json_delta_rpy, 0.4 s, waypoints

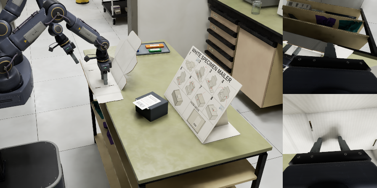R 561 -72 835, 0 0 -100, -2 100 0, 56. L 438 145 868, 43 -21 -88, 0 97 -23, 0. Base. Camera 286 -1653 1740, 25 81 -53, 95 -30 0

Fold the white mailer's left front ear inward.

{"right": {"position": {"x": -2.4, "y": -1.0, "z": -12.7}, "rotation": {"roll": 0.1, "pitch": 0.4, "yaw": 0.7}, "grip": 0.51}, "left": {"position": {"x": 52.5, "y": -14.0, "z": 2.4}, "rotation": {"roll": 0.0, "pitch": 0.1, "yaw": 0.1}}}
